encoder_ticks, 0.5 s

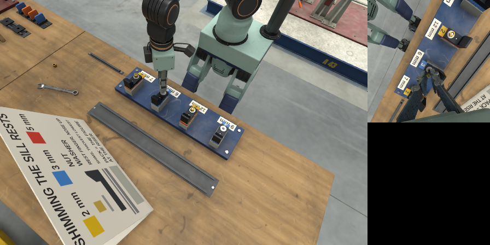R joints 43 16 34 125 -13 42 -135, 395 -80 120, 0 -1 -100, 70 71 0, 12. Torso joints 381. Base. Camera 752 194 689, -43 -20 -88, -55 83 8
2537,2225,2437,3474,1895,2530,510,12,381,0,0,2048

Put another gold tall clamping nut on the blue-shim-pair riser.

2534,2234,2439,3478,1892,2520,506,8,381,0,0,2048
